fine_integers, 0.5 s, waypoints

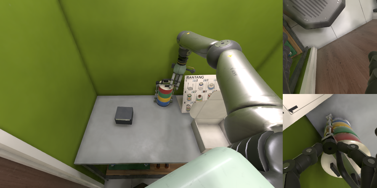R 621 -539 1056, 0 0 -100, -64 77 1, 20, tips 0 -20 144, 23 78 145, 0 18 146, -23 87 141. L 163 196 815, -22 0 -98, -56 82 12, 126, tips 0 76 145, 23 -74 147, 0 -74 147, -23 -74 147. Base. Head -24 46. Camera 126 -35 1597, 63 -28 -72, -41 -91 0
62081,-53916,105554,10687,-29530,-77,2019,0,-1960,14433,2303,7788,14493,0,1829,14650,-2303,8692,14134,16263,19575,81531,8824,-27939,-918,12610,0,7574,14486,2303,-7405,14655,0,-7405,14655,-2303,-7405,14655,0,0,0,-4216,7996

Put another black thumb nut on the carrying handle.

62133,-53878,105531,5880,-30836,-103,2353,0,-2165,14445,2303,7861,14449,0,2034,14678,-2303,8683,14141,16287,19576,81530,8821,-27936,-916,12610,0,7574,14486,2303,-7405,14655,0,-7405,14655,-2303,-7405,14655,23,-3,0,-4202,7997
